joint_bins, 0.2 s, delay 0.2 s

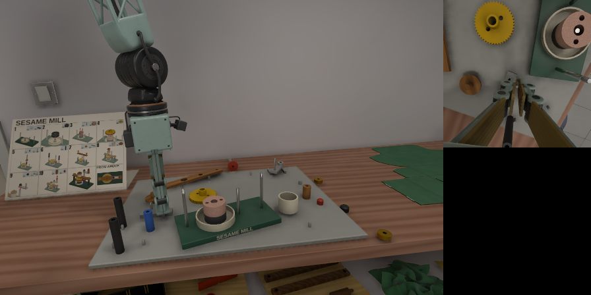R joints 46 36 128 0 16 30, 438 -427 52, 0 0 -100, -97 -23 0, 5. Torso joints 160. Base. Camera -128 -547 372, 95 -7 -30, -10 -99 -6

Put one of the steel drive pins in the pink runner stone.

129 121 126 128 137 127 0 128 128 128 128
